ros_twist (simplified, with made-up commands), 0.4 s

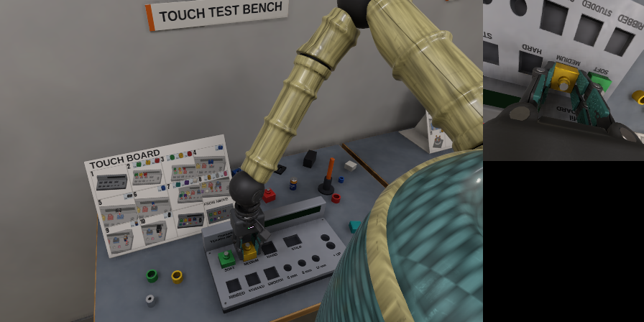R 529 0 64, 1 -1 -100, 16 99 -1, 39. Base. Camera 48 269 799, 70 -37 -61, -48 -88 -1

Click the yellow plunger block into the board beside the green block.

twist: {linear: {x: 0.000, y: 0.001, z: -0.030}, angular: {x: 0.02, y: 0.01, z: 0.00}}
gripper: {position: 0.001}
cmd_vel: {linear: {x: 0.000, y: 0.000}, angular: {z: 0.000}}
